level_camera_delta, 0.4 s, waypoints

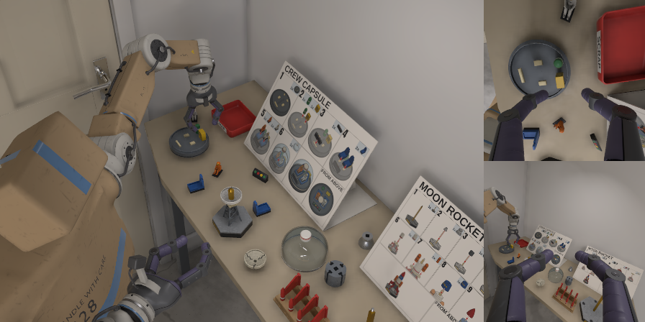R -103 880 683, 50 7 86, 85 -20 -48, 32, tips 0 -25 146, 0 24 147. L -139 1275 1457, 1 100 3, 90 -2 43, 49, tips 0 34 146, 0 -32 147. Base. Camera 1362, -1 70 71, 100 2 0

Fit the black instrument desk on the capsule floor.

R500500500500500500501t500500500i500501500 L573490452519544497517t500508500i500491500 B500500500
